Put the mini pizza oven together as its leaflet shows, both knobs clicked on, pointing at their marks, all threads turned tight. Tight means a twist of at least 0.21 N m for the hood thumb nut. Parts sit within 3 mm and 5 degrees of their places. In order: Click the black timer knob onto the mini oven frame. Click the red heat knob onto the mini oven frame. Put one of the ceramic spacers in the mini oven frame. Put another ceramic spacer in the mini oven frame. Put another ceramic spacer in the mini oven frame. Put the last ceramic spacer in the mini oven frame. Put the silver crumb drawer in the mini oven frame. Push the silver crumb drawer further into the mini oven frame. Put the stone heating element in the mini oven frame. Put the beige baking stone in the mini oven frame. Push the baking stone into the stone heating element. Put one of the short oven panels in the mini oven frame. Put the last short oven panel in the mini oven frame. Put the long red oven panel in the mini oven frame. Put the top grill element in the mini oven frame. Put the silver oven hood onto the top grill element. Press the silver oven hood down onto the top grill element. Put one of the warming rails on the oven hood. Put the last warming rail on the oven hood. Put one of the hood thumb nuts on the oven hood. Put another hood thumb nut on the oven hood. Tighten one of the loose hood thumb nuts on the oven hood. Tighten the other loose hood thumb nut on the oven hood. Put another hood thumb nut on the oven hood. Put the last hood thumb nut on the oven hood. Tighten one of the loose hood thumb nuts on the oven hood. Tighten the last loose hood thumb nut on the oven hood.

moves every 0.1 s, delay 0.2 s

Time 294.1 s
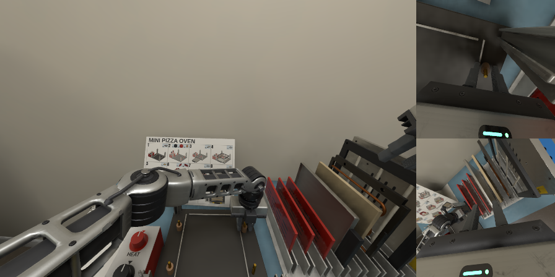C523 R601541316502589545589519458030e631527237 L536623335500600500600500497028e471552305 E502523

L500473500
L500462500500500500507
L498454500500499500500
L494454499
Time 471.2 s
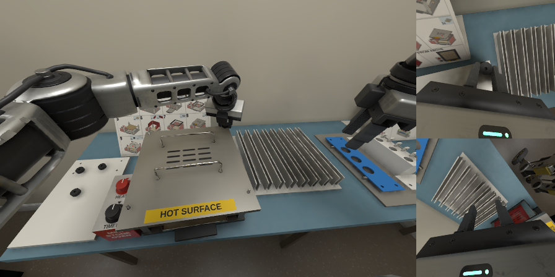C542 R587558315499600509454507412043e630530258 L520580359513591540595500469029e449528303 E492542

hold
hold
L500494500
L499488500
L494481499
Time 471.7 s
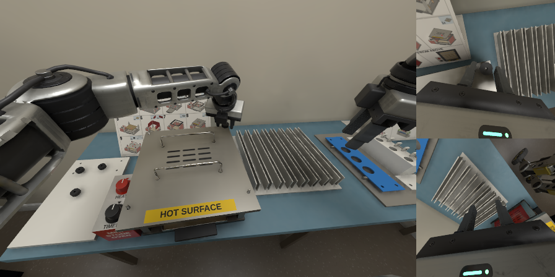C542 R587558315499600509454507412043e630530258 L520580359513591540595500469041e449527303 E492542

L488477496499499500503
L474480491498498501500
L460487487497497501500
L452493484496497501500
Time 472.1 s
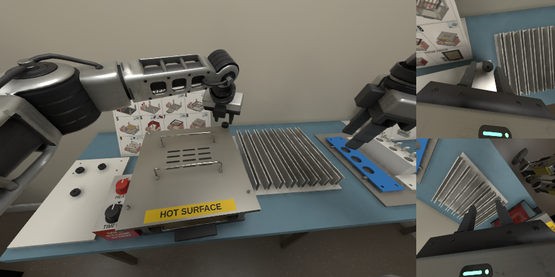C542 R587558315499600509454507412043e630530258 L516572358513591539595500470044e443523302 E492542

L449496483495497501500
L449498482495496501500
L448498482495496501500
L448498482495496501500
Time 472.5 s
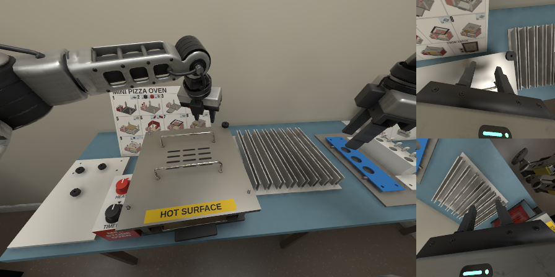C542 R587558315499600509454507412043e630530258 L495569351510593535597500474044e423521298 E492542

L448498482495496501500
L448498482495497502500
L449498482495497502500
L449499482495496501500e467497473
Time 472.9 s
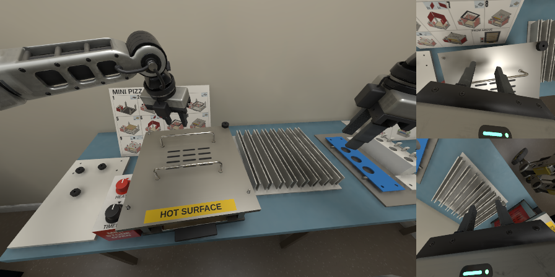C542 R587558315499600509454507412043e630530258 L473568344507595529598499480044e406521289 E492542

L449501483495496501500e468500471
L449507482494496501500e470505470
L450513482494496501500
L452519484495496501500
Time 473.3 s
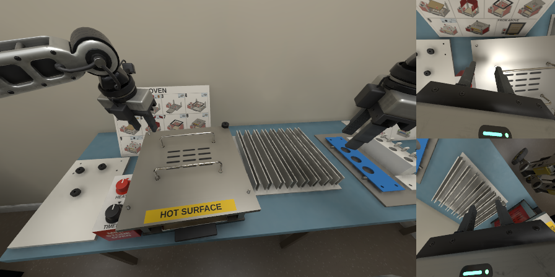C542 R587558315499600509454507412043e630530258 L451568337504597523599500485044e391522277 E492542

L454525484495497500500
L456527484495497500500
L456527484495496501500
L456527485496496501500
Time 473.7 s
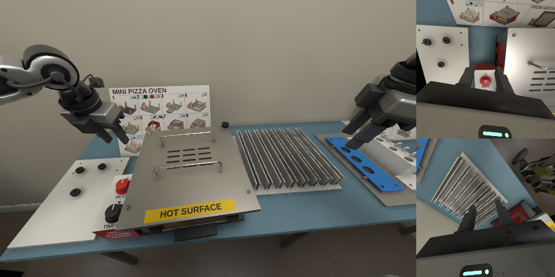C542 R587558315499600509454507412043e630530258 L430577329502599516600499490044e382527264 E492542

L456527485496496501500
L456527484495496500500
L456527484495497500500
L455527484495497501500
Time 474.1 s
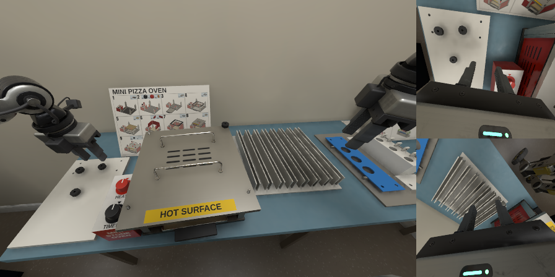C542 R587558315499600509454507412043e630530258 L411588323501600509600500496044e376532253 E492542

L456527485496496501500
L463527487496497500500
L471525489497498500500e498501494
L483518494
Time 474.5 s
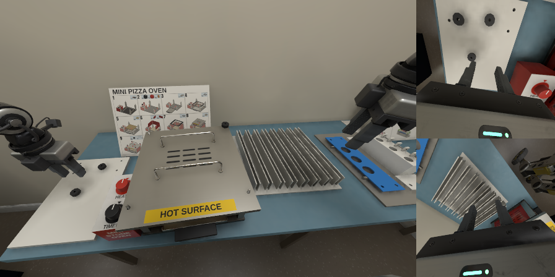C542 R587558315499600509454507412043e630530258 L392600317500600502600499501044e374535245 E492542

L493511498500499501500
L498506499
hold
hold
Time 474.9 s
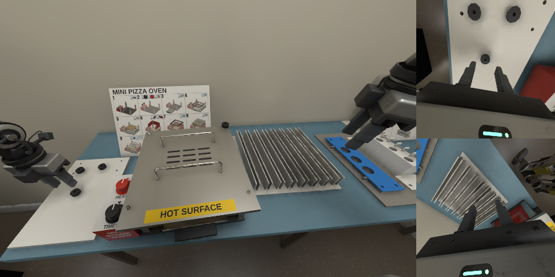C542 R587558315499600509454507412043e630530258 L386607314500600500600500503044e374535245 E492542

hold
L501505500
L501511501
L500519500
L500524500
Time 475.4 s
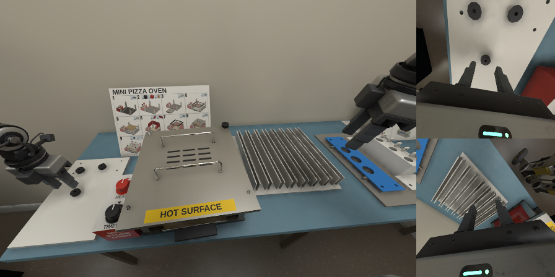C542 R587558315499600509454507412043e630530258 L386610314500600500600500503044e374536245 E492542

L500523500
L500519500
L500513500
L500507500
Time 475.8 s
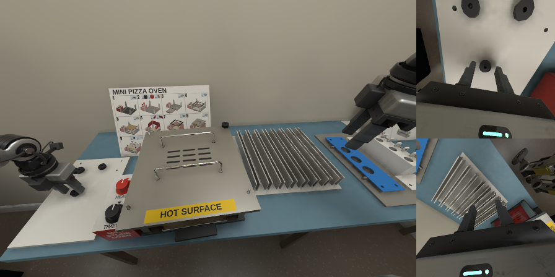C542 R587558315499600509454507412043e630530258 L386619314500600500600500503044e375538247 E492542

hold
hold
L500500500500500500460
L500500500499500500460
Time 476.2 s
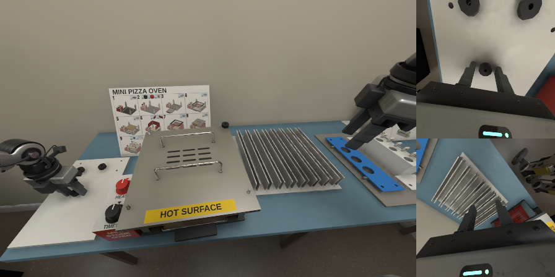C542 R587558315499600509454507412043e630530258 L386621314500600500600500503044e375539248 E492542

L500500500499500500472
L500500501500500500500
hold
L500500500
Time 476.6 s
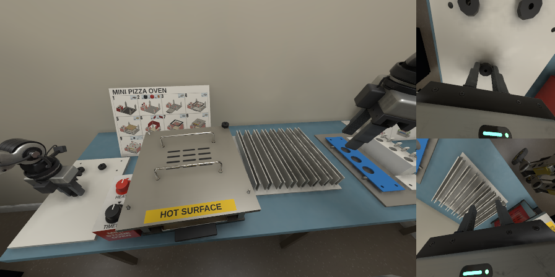C542 R587558315499600509454507412043e630530258 L386621315500600500600500503027e375539248 E492542

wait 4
R494501504500495500500 L500494500
R486503509500489500500 L500487500
R473505517499480499500 L502477501500497500500
R463507524498472499500 L505470503500491500500
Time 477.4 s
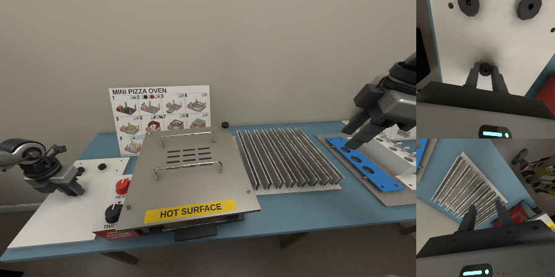C542 R585558316499600509458507410043e629529261 L386619315500600500600500503027e375538248 E492542

R457509527498467499500 L510470507500480500500
R455510528499465500500 L517476510500468499500
R454509529499465500500 L523481513500458499500
R453509530499464499500e467488544 L525484515500452500500e505494518
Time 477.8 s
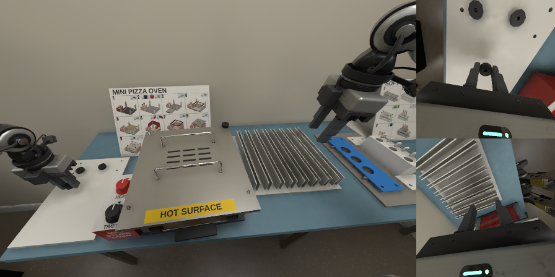C542 R569561326497600505499505400043e621523279 L389608316500600500597500525027e375536248 E492542

R453509530500464499500 L526485516500451500500
R454509530500464499500 L526485515500451500500
R454509530500464499500 L527485515500450499500
R454509531500463499500 L527485515500449499500
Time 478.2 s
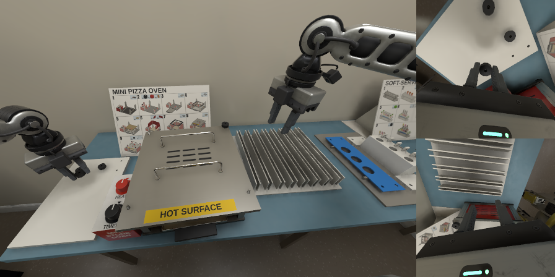C542 R549565339497600502550503414043e606520297 L400600323500600500559500581027e377534256 E492542

R455509530500464499500 L526485515500450500500
R457510528501466499500 L526485515500451500500e511493520
R464512524501472499500 L526485515500450500500e512490521
R473513519501479499500 L526485515501449500500
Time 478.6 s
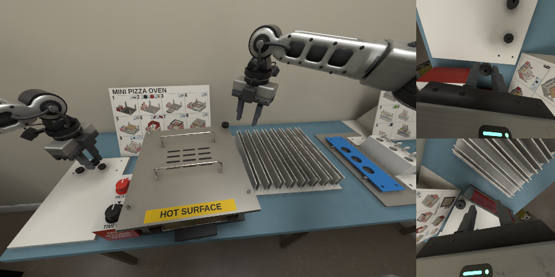C542 R530569352499600499587501452043e586521310 L412594329500600500488500599027e382532265 E492542

R485511511501488499500 L527485515501450500500
R494508505501495500500 L527485515500450499500
R499504502 L526484515500450499500
L526485515500449500500
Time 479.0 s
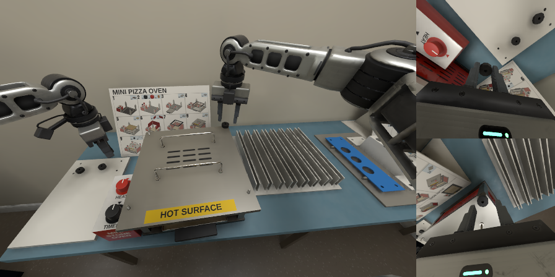C542 R520575358501600500597499477043e576523314 L423588335500600500424500565027e388529274 E492542

R501500500500500500500 L526485515500450500500
L526485515500451500500
L526485515500450500500e520488517
L527485515500449500500
